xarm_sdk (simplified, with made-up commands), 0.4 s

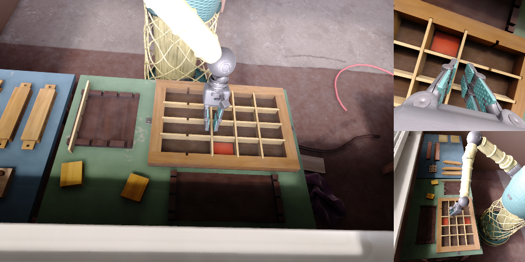R 734 -39 69, 35 -8 -93, -21 -98 0, 20. Camera 1185 -270 836, -48 19 -86, 21 97 10
arm.set_servo_cartesian([734.3, -39.0, 68.9, -180.0, -21.0, -12.2])
arm.set_gripper_position(154)

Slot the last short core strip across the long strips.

arm.set_servo_cartesian([722.6, -90.9, 81.6, -180.0, -21.0, -12.1])
arm.set_gripper_position(176)
